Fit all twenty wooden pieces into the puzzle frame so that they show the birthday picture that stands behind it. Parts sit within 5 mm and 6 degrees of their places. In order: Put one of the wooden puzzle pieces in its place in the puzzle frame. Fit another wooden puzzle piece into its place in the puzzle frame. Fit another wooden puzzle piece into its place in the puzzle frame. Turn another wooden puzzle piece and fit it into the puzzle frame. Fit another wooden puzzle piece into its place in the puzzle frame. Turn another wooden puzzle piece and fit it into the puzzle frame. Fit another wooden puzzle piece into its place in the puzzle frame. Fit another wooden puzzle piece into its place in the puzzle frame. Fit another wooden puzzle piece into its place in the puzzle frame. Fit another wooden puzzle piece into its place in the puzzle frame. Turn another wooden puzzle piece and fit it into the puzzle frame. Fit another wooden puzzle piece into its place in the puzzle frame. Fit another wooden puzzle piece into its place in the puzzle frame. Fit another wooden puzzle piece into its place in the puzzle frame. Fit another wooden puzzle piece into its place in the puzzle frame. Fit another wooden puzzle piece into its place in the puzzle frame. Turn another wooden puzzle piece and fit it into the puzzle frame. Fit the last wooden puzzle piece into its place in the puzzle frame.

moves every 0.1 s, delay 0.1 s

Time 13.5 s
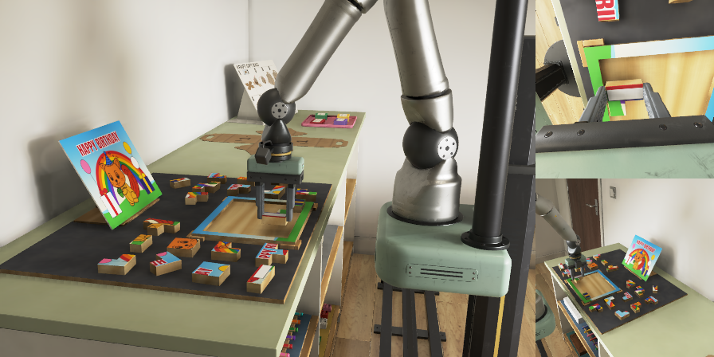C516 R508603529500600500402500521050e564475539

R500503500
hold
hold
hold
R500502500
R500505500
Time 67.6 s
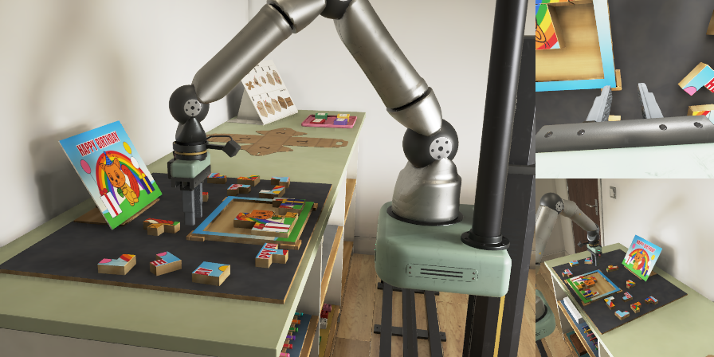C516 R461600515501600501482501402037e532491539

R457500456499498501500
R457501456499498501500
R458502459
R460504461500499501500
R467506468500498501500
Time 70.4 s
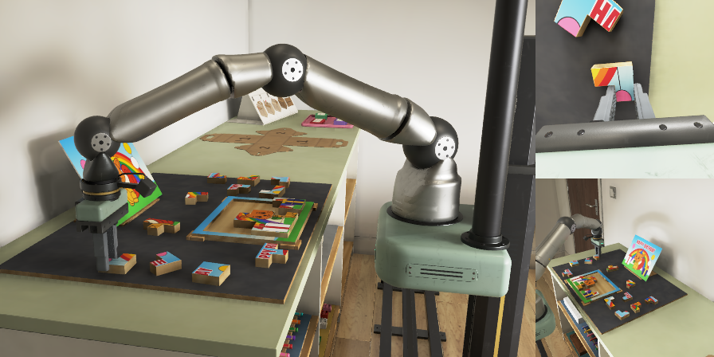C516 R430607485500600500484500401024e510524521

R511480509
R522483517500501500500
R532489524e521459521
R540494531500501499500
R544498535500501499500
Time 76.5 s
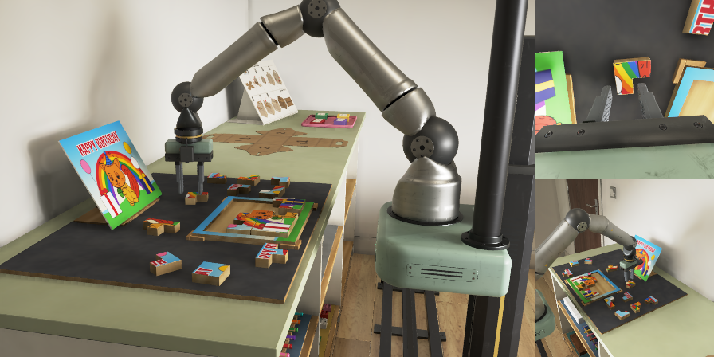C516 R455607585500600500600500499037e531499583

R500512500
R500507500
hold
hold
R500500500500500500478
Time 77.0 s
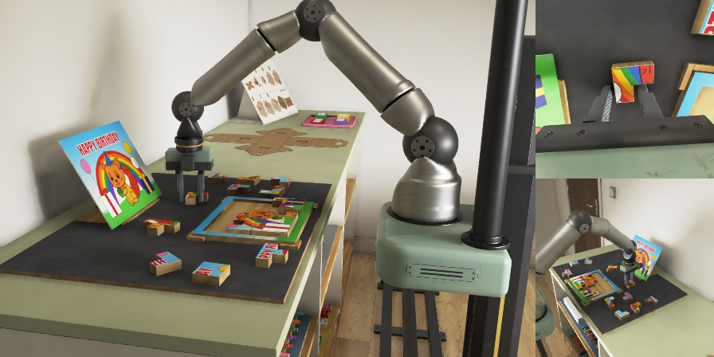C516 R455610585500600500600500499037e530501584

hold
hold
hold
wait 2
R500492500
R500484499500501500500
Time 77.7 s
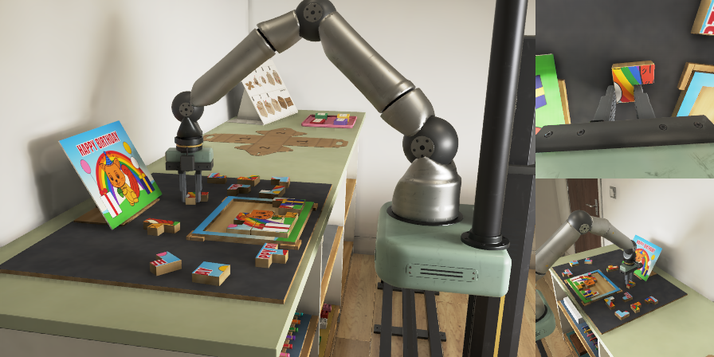C516 R455609585500600500600500499024e530500584

R504479498500505500500
R509479497500510500500
R519483495500520500500
R527489492500530500500
R534495489500537500500
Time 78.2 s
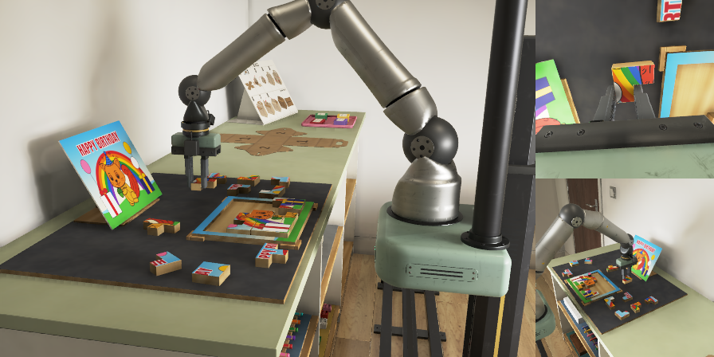C516 R463600582500600500595500469024e538491578

R538499487500542499500
R540500487500544499500
R540500487500544500500
R540500488500544500500
R539501488500544499500
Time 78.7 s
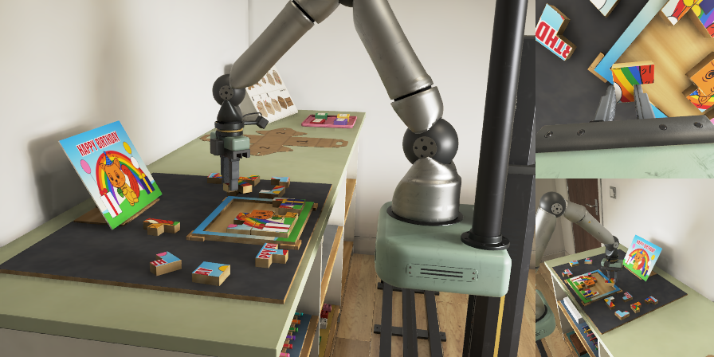C516 R484600575500600500542500409024e551480566

R537502488500542499500
R533504489500537500500
R526506492500529500500
R517506495500520500500
R509505497499510500500
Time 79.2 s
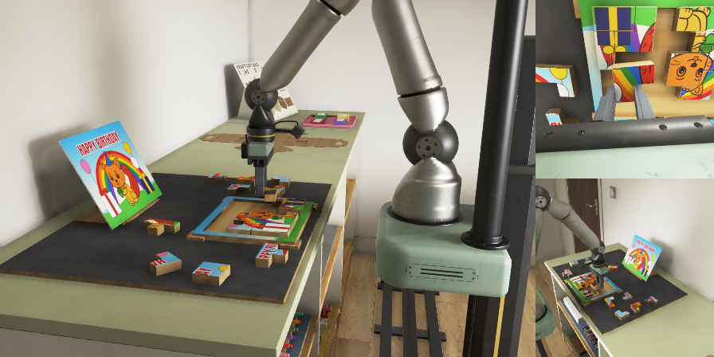C516 R500602570500600500481500402024e560476559

R503504499500503499500
hold
R500501500500500500500
hold
hold
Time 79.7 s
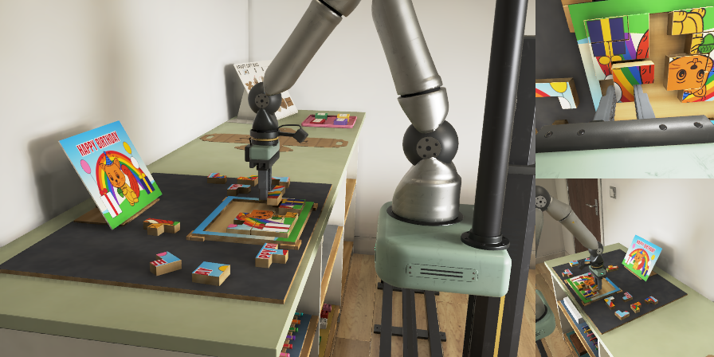C516 R501603570500600500478500402024e559476559

R499501500
R499502500
R499504500
R500506501
R501509501
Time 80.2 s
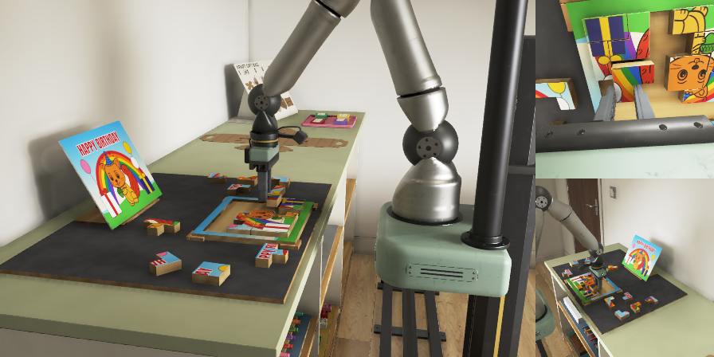C516 R501605570500600500478500402024e558477560

R502510501
R502508500
R501506500
hold
R500501500
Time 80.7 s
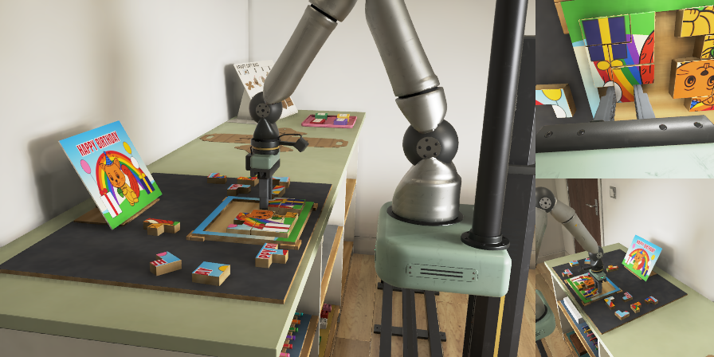C516 R501609571500600500478500402024e555478561

hold
hold
R500500500500500500510
R500500500500500500506
hold
hold
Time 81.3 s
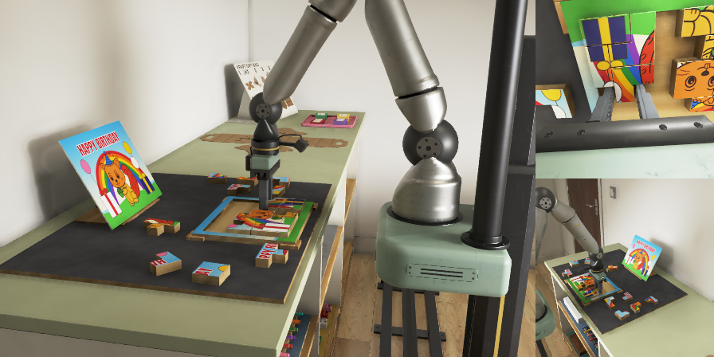C516 R502609571500600500478500402030e555478561

R500499500
R500494500
R500488501
R502483505
R503482512500499500500
R506486525500498500500
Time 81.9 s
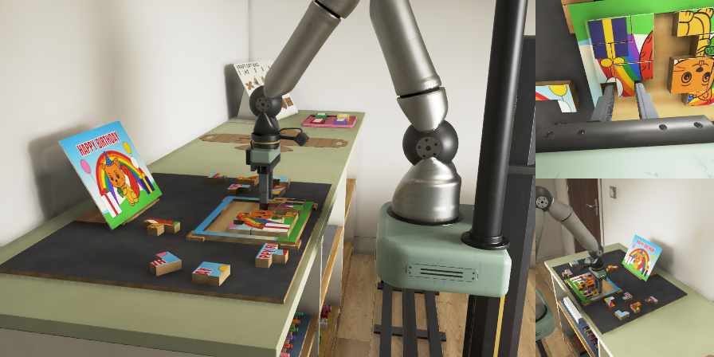C516 R502603572500600500478500402030e561476560

R508492538500498500533
R511496550500498500500
R513499557500497500500
R515501560500496500500
R515502560500497500500
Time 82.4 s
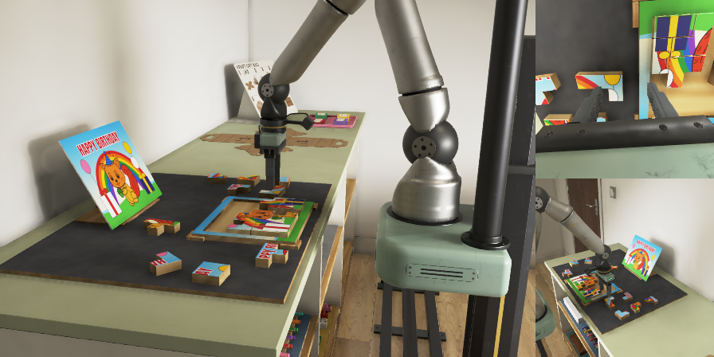C516 R508600597500600500483500401063e563476568

R513503557500497500500
R512505551501497500500
R510506539501498500500
R506506526
R502506514
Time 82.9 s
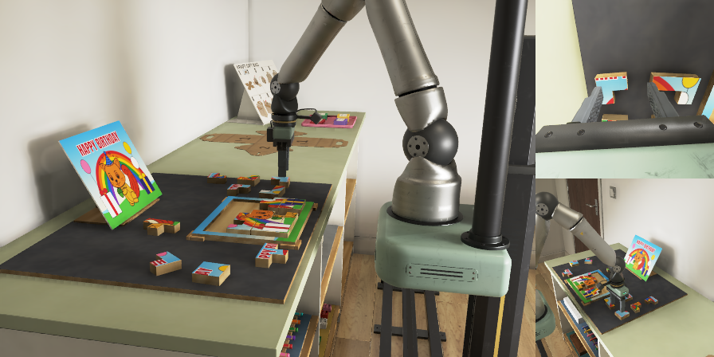C516 R514602624500600500488500401063e560480580

R501504505
hold
hold
R500500500500499500500
hold
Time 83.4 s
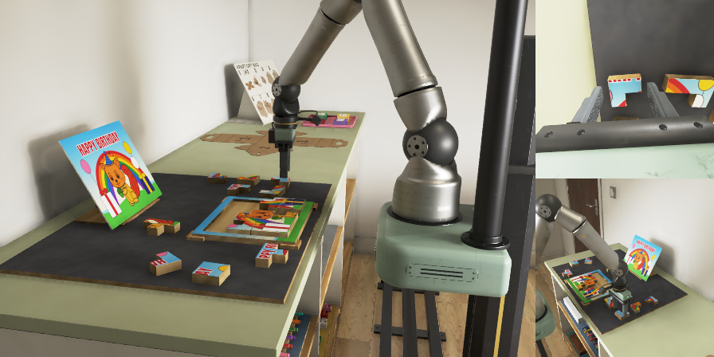C516 R514604626500600500488500401063e560481581

hold
R499508500500501500500
R499515500
R500516500
R500512500
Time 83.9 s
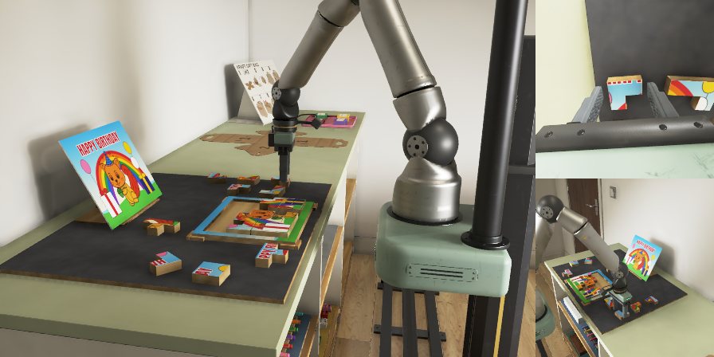C516 R514608626500600500488500401063e557483583

R500507500
hold
hold
R500499500500500500478
hold
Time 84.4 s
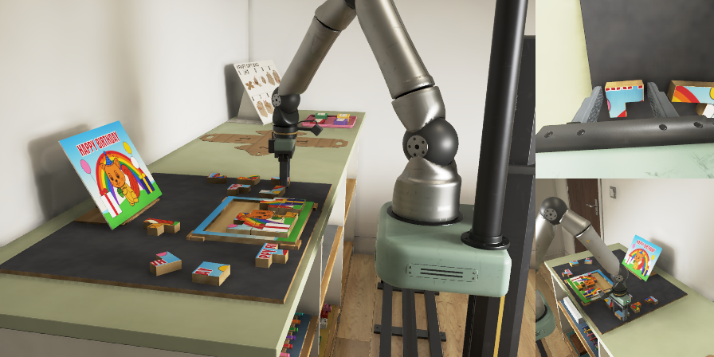C516 R514610626500600500488500401063e557483584

R500500500
hold
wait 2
R500493500
R499485499
R498479495500495500500
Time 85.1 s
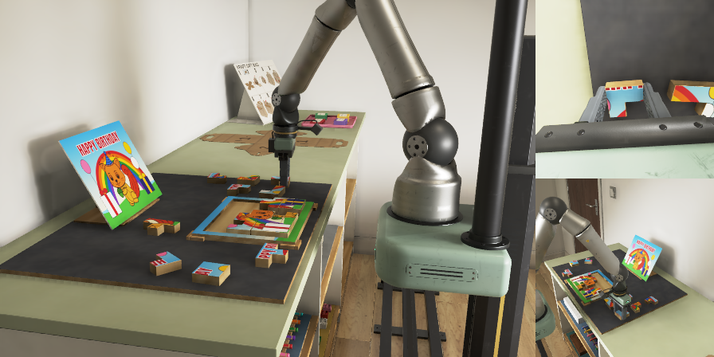C516 R514608626500600500488500401050e558482582

R495479489500488500500
R491484478500478500500
R487490468500468500500
R484495459500459500500
R483498454500454500500
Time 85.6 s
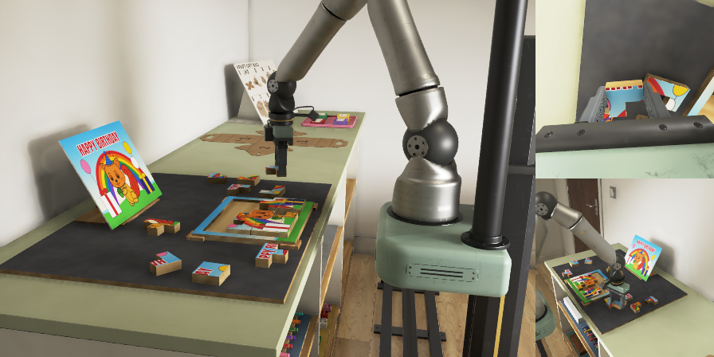C516 R510600614500600500528500404050e563478575

R481500452500453500500
R481500452500452500500
R481500452500452500500
R482500452499452500500
R482500452499452500500
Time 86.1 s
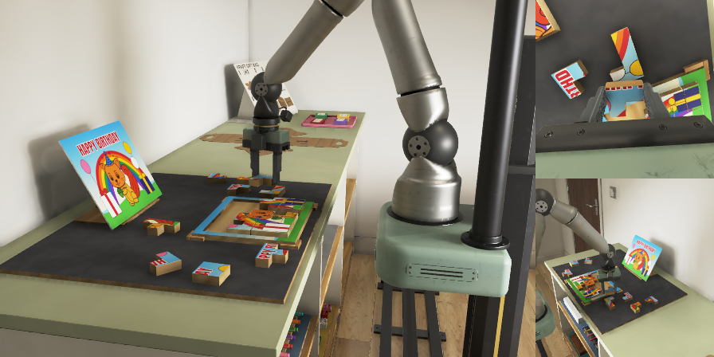C516 R500599588500600501593500464050e561477570

R481500452500452500500e491503500
R481500452500452500500
R481500453499452500500
R481501453499452500500
R481501453500453500500
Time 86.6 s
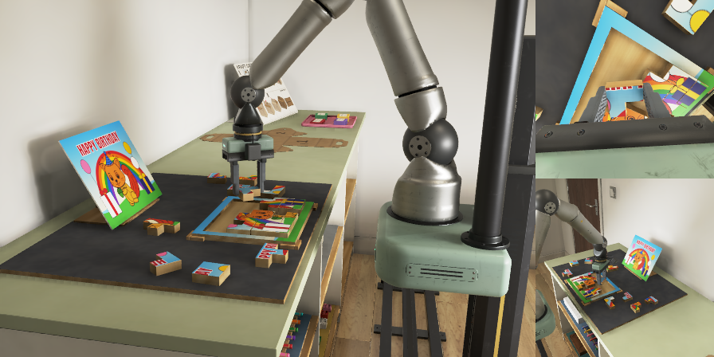C516 R489599561500600500585500553050e554480570

R482503455500455500500
R484505459499459500500
R488506469499469500500
R492506479500479501500
R496505489500489501500
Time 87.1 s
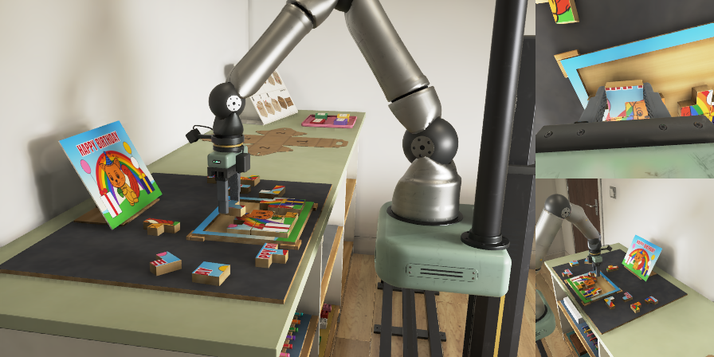C516 R481602540501600500527500596050e543486570

R499503496
hold
R500501500
hold
hold
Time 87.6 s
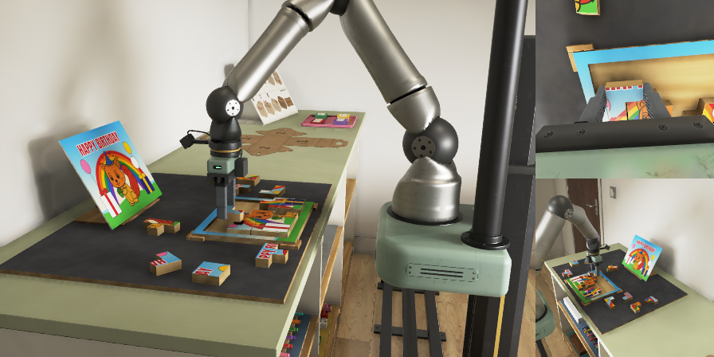C516 R480603538500600500521500598050e542486570

R500501500
R501503500
R501505500
R500506500
R501508500
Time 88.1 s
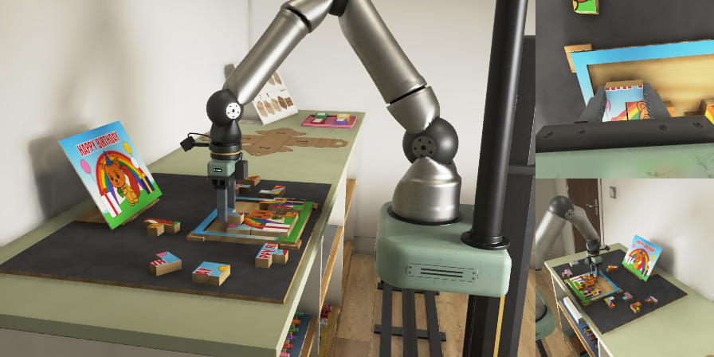C516 R481605538500600500522500598050e541487570

R502510500
R501508500
R500505500
R500503500
hold
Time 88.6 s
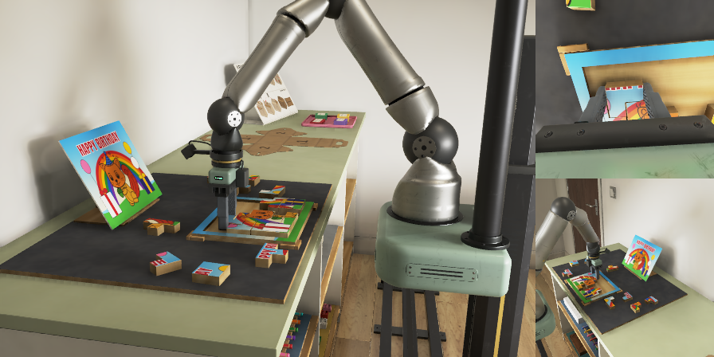C516 R481609538500600500522500598050e539488571

hold
R500500500500500500510
R500500500500500500506
hold
hold
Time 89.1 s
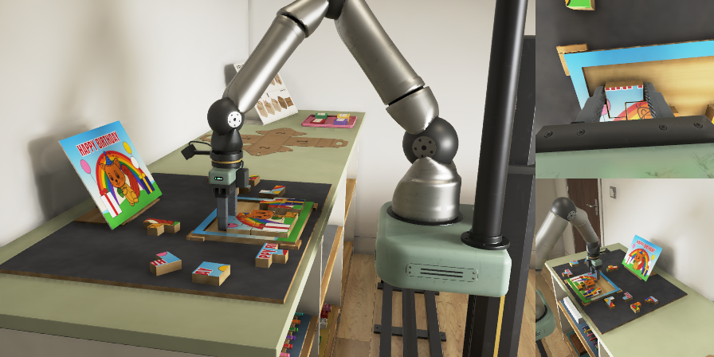C516 R481609538500600500522500598056e539488571

R500499500
R500494500
R499488499
R498484495500501500500
R495483489500504500500
R489487476500509500500
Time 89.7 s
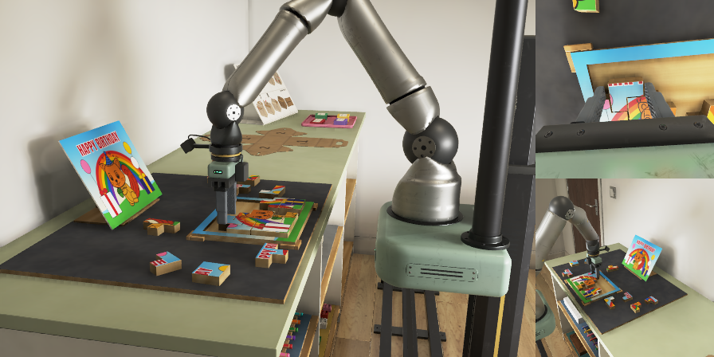C516 R480603537500600500523500597056e542486569

R483492464500514500507
R478496453500517499500
R475499446500520500500
R473501442500521500500
R474501442500521500500
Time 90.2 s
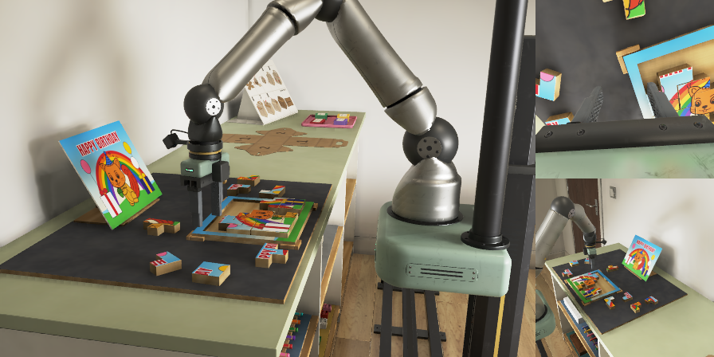C516 R469600513500600500551500586063e529493555

R475503446500521501500
R477505451500519501500
R482507462500514500500
R488507475500509500500
R494505487499505501500
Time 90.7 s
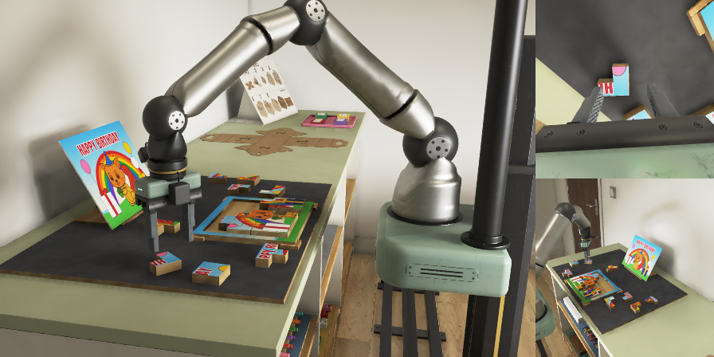C516 R458602488501600501576499564063e519504539

R498504496
hold
hold
hold
R500506500
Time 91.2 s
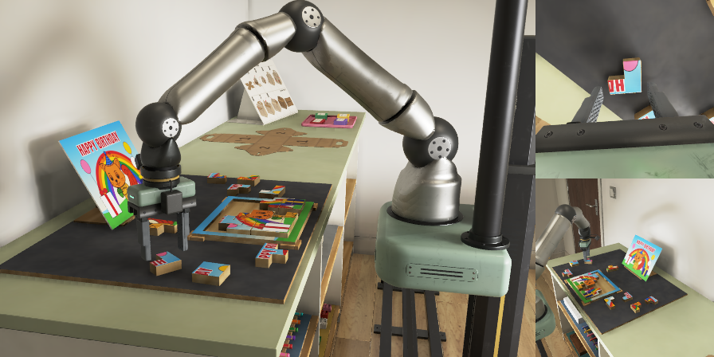C516 R457604485500600500578500562063e518505538

R500513500
R501514500
R501511499
R500506499
hold
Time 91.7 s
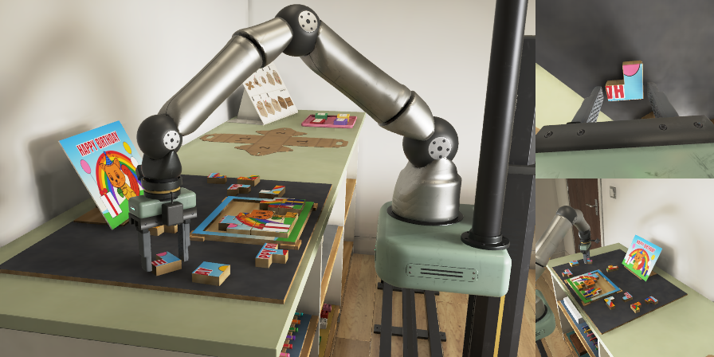C516 R457609485500600500578500562063e516507537

hold
R500500500500500500478
hold
hold
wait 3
R500493500
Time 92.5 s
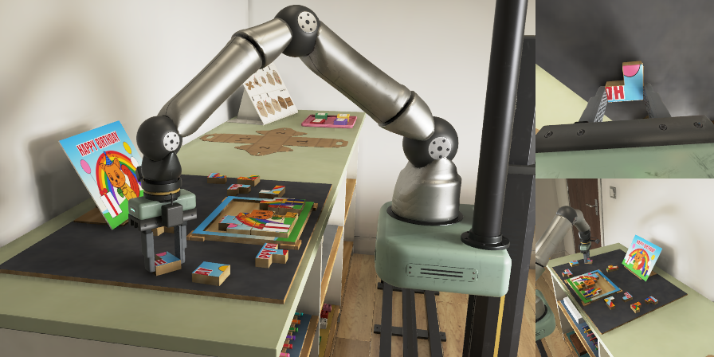C516 R457609485500600500578500562050e516507537

R501485501500501500500
R501479503500505500500
R502479507500510500500
R504483514501520500500
R507489520500530500500
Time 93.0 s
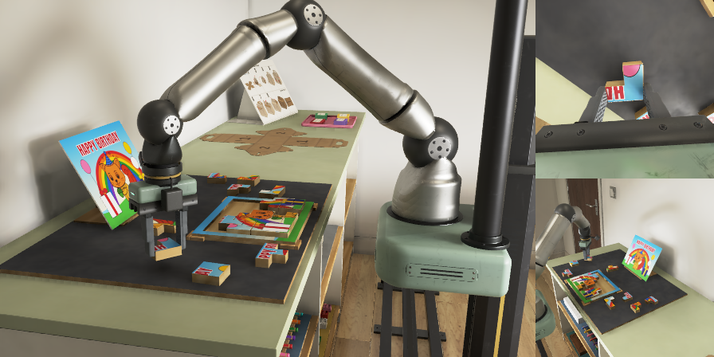C516 R457601488500600500585500553050e521501539

R508495525500537500500
R510498529500542499500
R510500530500544499500
R510500530500544500500
R510500530501544500500
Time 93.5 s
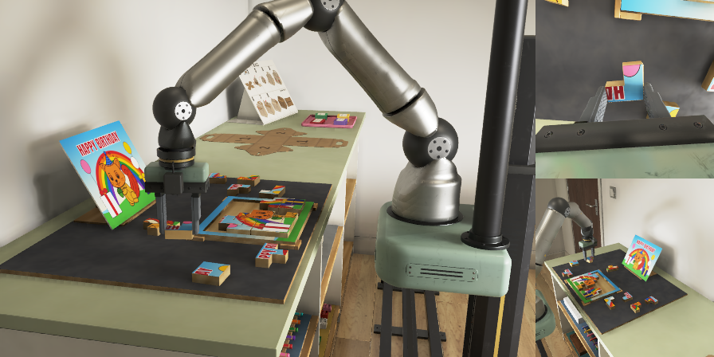C516 R462599502500600500598500480050e530492542

R511500530501544500500
R510500529500544500500
R510499529500544500500
R510500530500544500500
R511501530500544499500
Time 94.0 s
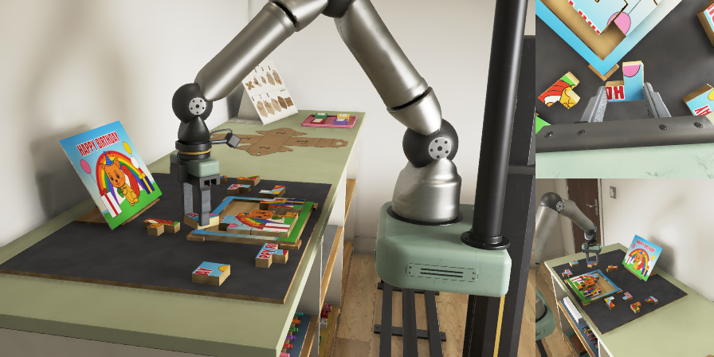C516 R468599519500600500550500413050e538486542

R510503528500542499500
R508505525501537500500
R506506519501528500500
R505506513500519500500
R502505507500510500500
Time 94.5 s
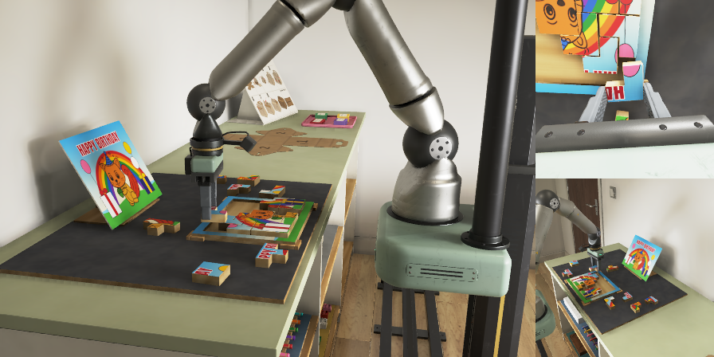C516 R473601532500600500485500401050e541484543

R501503502500504500500
hold
hold
hold
R500502500
R500504500
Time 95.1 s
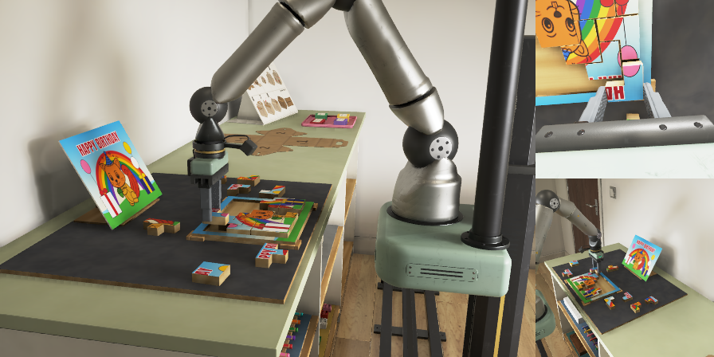C516 R473602533500600500478500402050e541485543

R500506500
R500506500
R501506501
R501506502
R501505501
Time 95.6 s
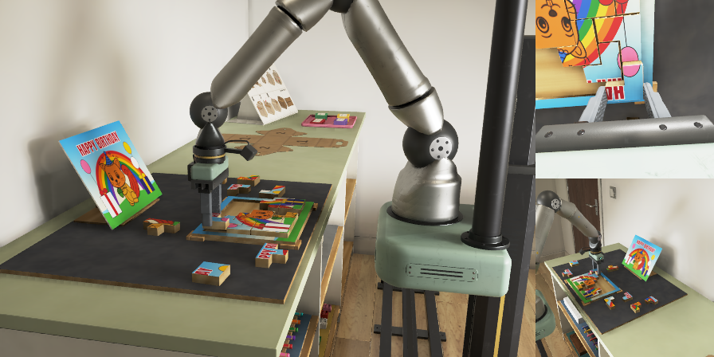C516 R473605533500600500478500402050e539486543

R500505500
R500505499
R499505500
hold
hold
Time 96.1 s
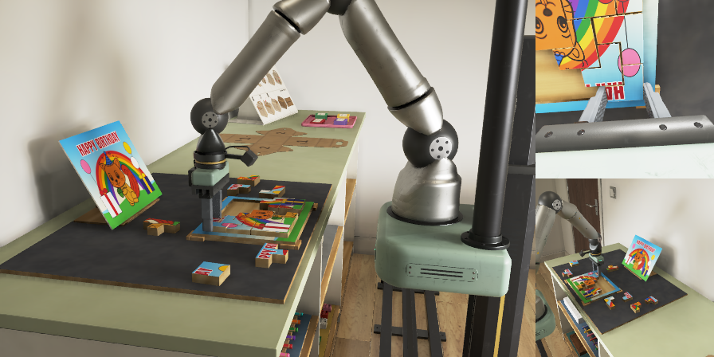C516 R473608533500600500479500402050e538487542

hold
R500501500500500500510
R500501500500500500506
hold
hold
R500496500
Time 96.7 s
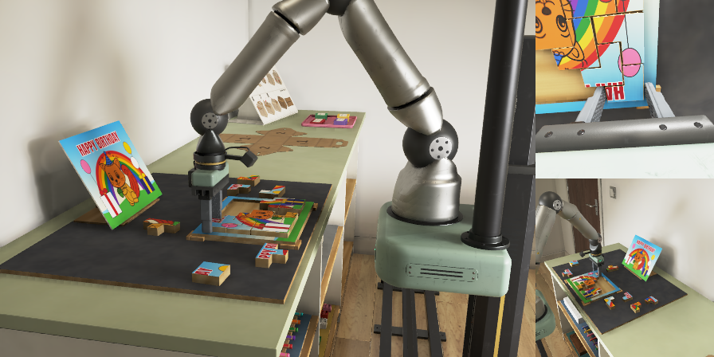C516 R473608533500600500479500402056e537487542

R500491500
R502486498500503500500
R505484495500508500500
R511485489500517500500
R519490482500527500500
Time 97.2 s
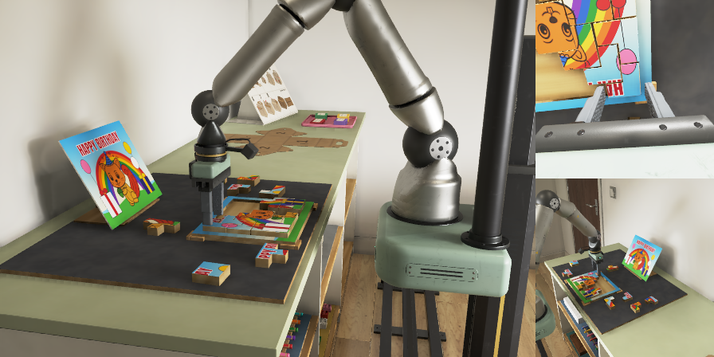C516 R475602532500600500470500405056e543483541

R526494476500537500481
R530497472500544500500
R532500470500548500500
R533501469500549500500
R532502471500548499500
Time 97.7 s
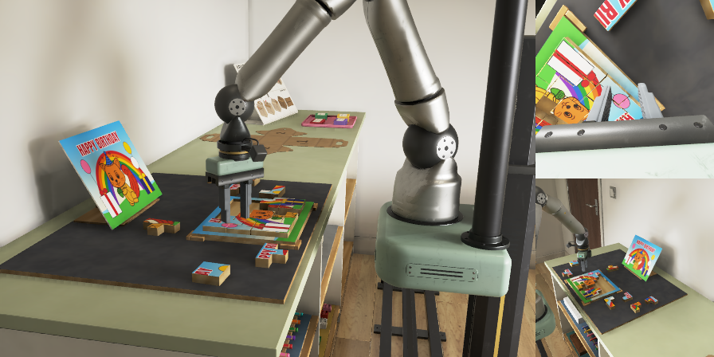C516 R490600517500600500412500453037e555479533

R530504472500545500500
R525506476500538500500
R518506483500527500500
R510506491500516500500
R505505496500507499500
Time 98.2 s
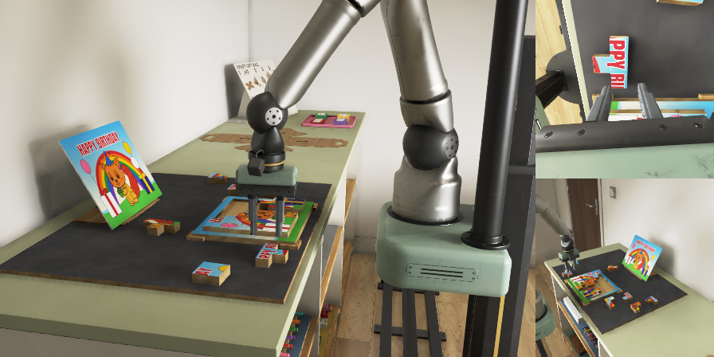C516 R503602505500600500402500519037e561478527

R501503499
hold
hold
R500507500
R500513499
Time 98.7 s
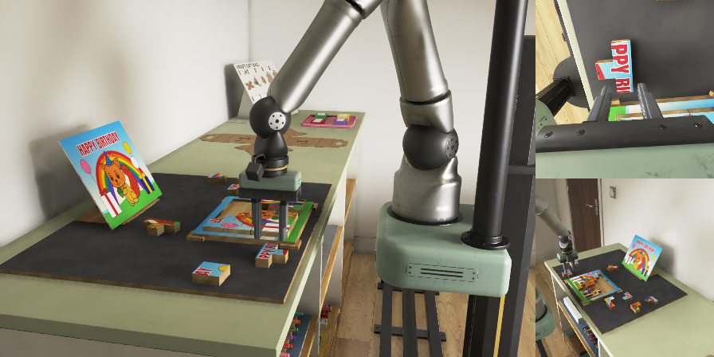C516 R504604504500600500403500523037e560478526

R500514499
R500511500
R500506501500501501500
hold
R500500500500500500500
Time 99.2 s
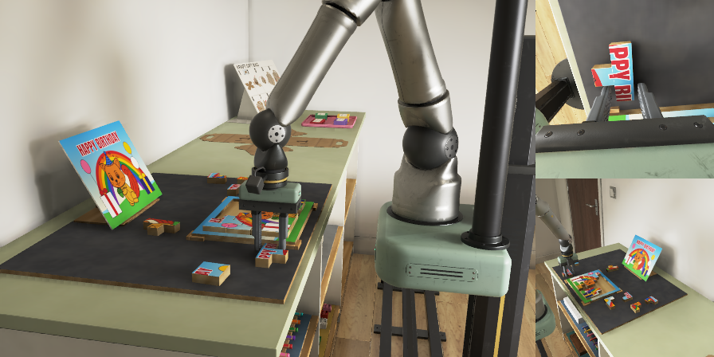C516 R504609504500600500403500524037e557480524

hold
R500500500500500500478
R500500500
hold
hold
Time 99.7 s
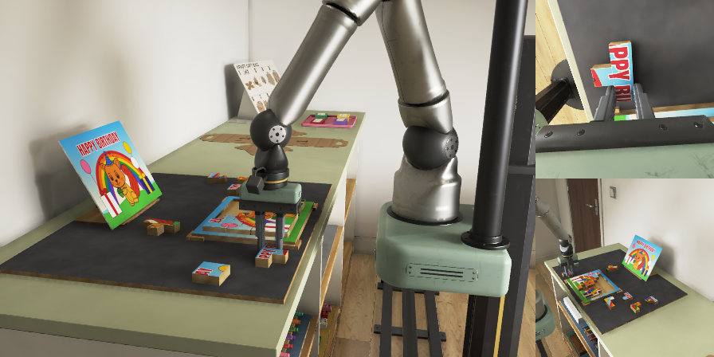C516 R504609504500600500403500523024e557480524

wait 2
R500493500
R499485501
R497479506
R494478513
R487483525
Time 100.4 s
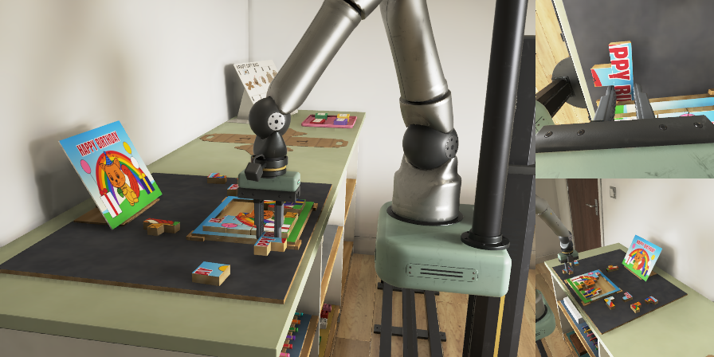C516 R503601507500600500403500523024e562477528

R481490537
R476496547500499500500
R474499552
R472501555500499500500
R472501555
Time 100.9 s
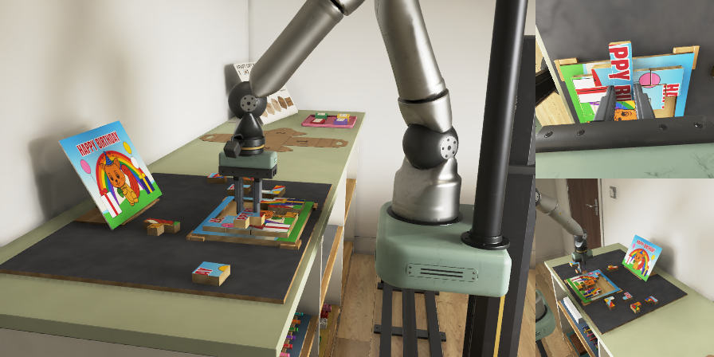C516 R490599533500600500402500522024e555478535

R474502552
R477505547
R482506536
R488506524500499500500
R494505512
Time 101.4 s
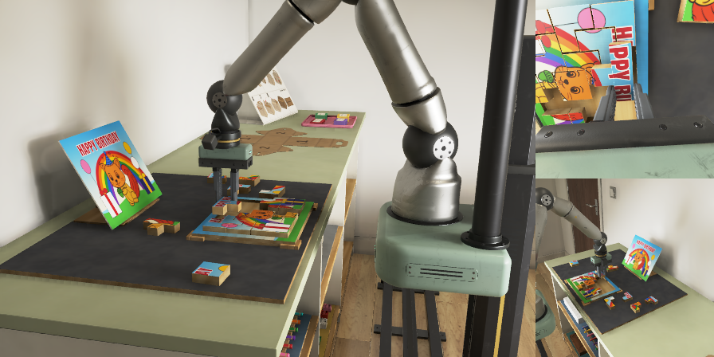C516 R479601555500600500402500521024e545482541

R498504504
hold
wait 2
R500501500
R500503500
R500505500
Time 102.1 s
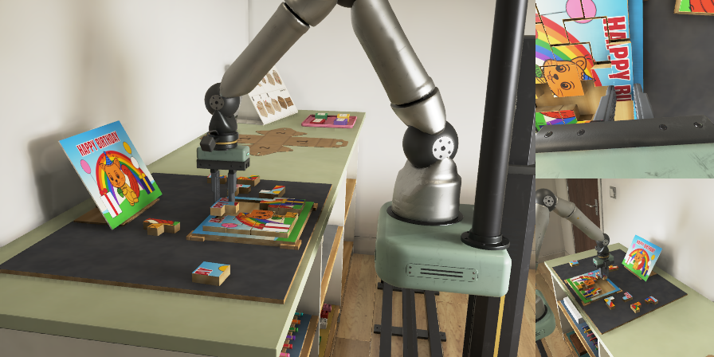C516 R478603556500600500402500521024e543483542

R500506500
R500506499
R501506498
R501506498
R500506499
